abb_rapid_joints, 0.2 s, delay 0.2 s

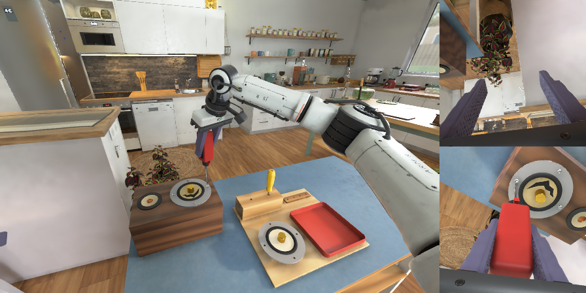R joints 102 41 -84 74 -93 85 -160, 637 -267 316, 36 8 -93, -22 98 0, 42. L joints 130 70 -124 128 -116 50 -125, 536 245 307, 74 -20 -64, 26 97 0, 80. Torso joints 399. Base. Camera 149 -46 598, 77 -45 -45, -50 -87 0
T_ROB_R: MoveAbsJ [101.6,41.1,-84.0,73.5,-93.2,85.0,-159.9], vmax, fine, tool0;
T_ROB_R: g_MoveTo 41.8;
T_ROB_L: MoveAbsJ [129.8,69.6,-123.7,127.6,-115.8,49.6,-125.4], vmax, fine, tool0;
T_ROB_L: g_MoveTo 79.9;
Set_torso [398.6];
Set_base [0.0,0.0,0.0];

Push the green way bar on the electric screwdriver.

T_ROB_R: MoveAbsJ [100.7,41.1,-84.2,73.6,-93.6,84.1,-159.9], vmax, fine, tool0;
T_ROB_R: g_MoveTo 31.5;
T_ROB_L: MoveAbsJ [129.6,69.6,-123.8,127.6,-115.9,49.5,-125.3], vmax, fine, tool0;
